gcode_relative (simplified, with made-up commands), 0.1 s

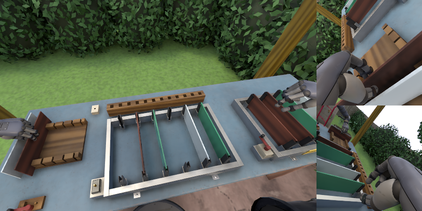R 384 -499 276, 18 47 -87, 32 81 50, 10, tips 15 29 125, 15 65 125, 6 43 74, -10 41 66, -21 39 60. L 494 517 93, 17 -9 -98, -4 99 -10, 14, tips 15 -32 124, 24 -61 126, 7 -62 126, -10 -40 66, -21 -39 60. Base. Camera 127 -11 660, 64 -9 -76, -13 -99 0

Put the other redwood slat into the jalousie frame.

T1 G91 G1 X0.0 Y0.0 Z0.0 A0.0 B0.0 C0.0 S10.3
T2 G91 G1 X0.0 Y0.0 Z0.0 A0.0 B0.0 C0.0 S5.5
T2 M100 (thumb) 0.1 -2.0 0.1
T2 M100 (index) 0.0 2.2 0.1
T2 M100 (middle) 0.0 3.2 -0.4
